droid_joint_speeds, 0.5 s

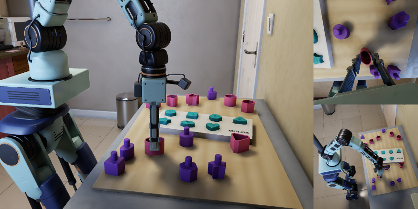R joints 23 34 -2 111 2 36 -38, 449 -189 912, 0 0 -100, 21 -98 0, 36. Torso joints 400. Base. Camera 592 -857 1251, -19 93 -33, 98 20 -1

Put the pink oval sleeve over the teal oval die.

[-0.29, -0.21, -0.08, -0.07, 0.04, 0.28, 0.53, 0.80, 0.000, 0.000, 0.000, 0.000]
